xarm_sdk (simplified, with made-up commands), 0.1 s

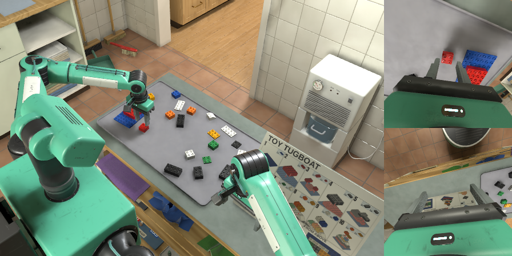R 405 -276 255, 0 0 -100, 0 100 0, 110. L 544 366 59, 0 -1 -100, -21 98 -1, 43. Base. Camera -74 -566 1158, 49 50 -72, 72 -69 1
right.set_servo_cartesian([405.3, -276.4, 254.9, -179.9, -0.1, 180.0])
right.set_gripper_position(850)
left.set_servo_cartesian([544.0, 366.0, 59.2, -179.7, 0.1, -168.0])
left.set_gripper_position(329)
base.move(0.0, 0.0, 0.0)

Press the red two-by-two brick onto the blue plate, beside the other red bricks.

right.set_servo_cartesian([405.2, -276.6, 254.8, -180.0, -0.1, 180.0])
left.set_servo_cartesian([544.2, 364.8, 53.3, -179.7, 0.0, -167.6])
base.move(-0.2, 0.0, 0.0)
